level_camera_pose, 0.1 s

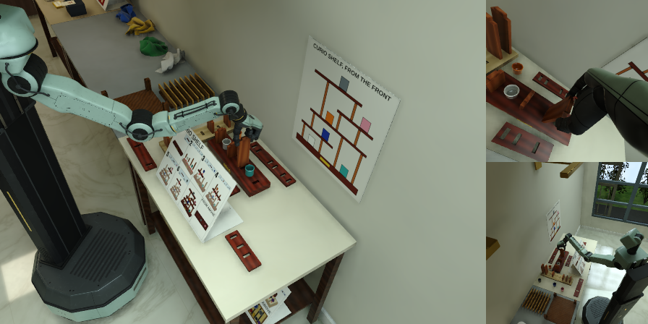R 48 1133 1223, -12 99 -8, 83 14 53, 32, tips 20 21 148, 20 91 150, 8 54 76, -14 51 68. Base. Camera 2111, 3 72 70, 100 -4 0
R512783556488599492583514553032t500500500i500500500m500500500r500500500 B500500500

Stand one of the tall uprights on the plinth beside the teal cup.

R512783556488599492583514553017t501521496i502479496
